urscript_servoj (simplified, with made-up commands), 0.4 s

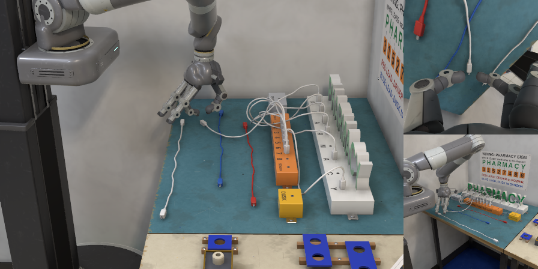R joints 22 69 61 127 112 -67 76, 389 206 840, -5 -4 -100, -77 -63 6, 21, tips 0 -23 158, 30 125 157, 0 21 160, -30 125 157. Torso joints 837. Base. Camera 752 -1593 1660, -18 88 -44, 98 19 -3
servoj([0.3908, 1.2129, 1.0686, 2.2181, 1.9598, -1.1668, 1.3340])
rq_move(219)
set_thumb([0.000, -0.023, 0.158])
set_index([0.030, 0.125, 0.157])
set_middle([0.000, 0.021, 0.160])
set_ring([-0.030, 0.125, 0.157])
set_torso([0.837])
set_base([0.000, 0.000, 0.0000])

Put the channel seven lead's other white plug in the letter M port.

servoj([0.3889, 1.2310, 1.0563, 2.2141, 1.9309, -1.1603, 1.3416])
rq_move(220)
set_thumb([0.000, -0.024, 0.158])
set_index([0.030, 0.124, 0.157])
set_ring([-0.030, 0.124, 0.158])
set_base([0.000, 0.000, -0.0004])
